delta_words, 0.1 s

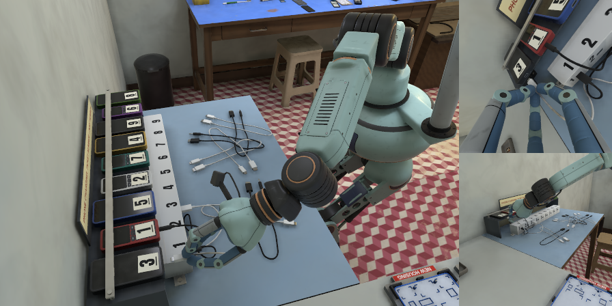R -69 554 351, -80 57 -18, 54 82 21, 3, tips 0 -9 146, 10 4 148, -8 4 147. Base. Camera 672, 0 66 75, 100 0 0

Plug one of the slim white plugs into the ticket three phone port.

R left 2 near 1 tipaway 1 close 3t500501500i498500500m502499499 B500500500
